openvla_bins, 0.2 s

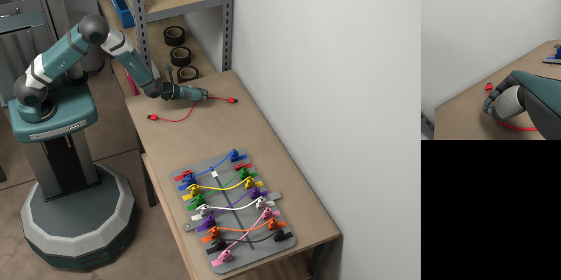R -27 -204 1993, 47 -18 87, 83 42 -36, 0, tips 15 42 122, 17 53 124, 6 44 71. Base. Camera 1434, 0 -65 -76

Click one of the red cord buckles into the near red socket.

128 128 128 128 128 128 0 129 136 125 129 122 124 128 128 127 140 128 128
